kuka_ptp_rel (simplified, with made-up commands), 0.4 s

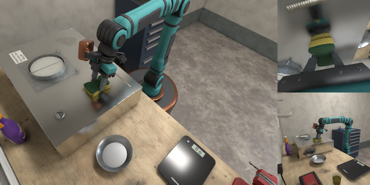R joints 36 -8 99 -3 67 10, 537 -357 1061, 28 -26 -93, 70 71 1, 45. Camera 973 -239 1583, -62 9 -78, -1 99 12

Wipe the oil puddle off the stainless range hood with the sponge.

PTP_REL {A1 0.09, A2 1.47, A3 -1.45, A4 0.03, A5 -0.01, A6 -0.11}
GRIP(42.0)
